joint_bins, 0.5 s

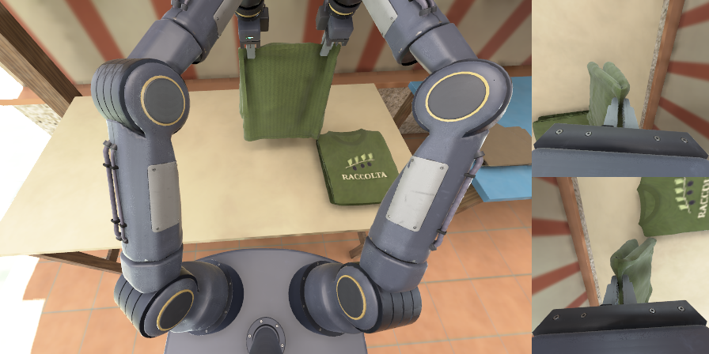R joints -7 41 25 43 -41 85 -75, 650 -158 414, 38 3 -93, -92 -6 -38, 7. L joints -29 47 -2 37 -27 85 -62, 637 45 414, 37 2 -93, 93 7 37, 8. Torso joints 534. Base. Camera 42 0 732, 52 0 -86, 1 -100 0

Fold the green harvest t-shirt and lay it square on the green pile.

128 128 128 128 128 128 128 11 128 128 128 128 128 128 128 12 128 138 11 128
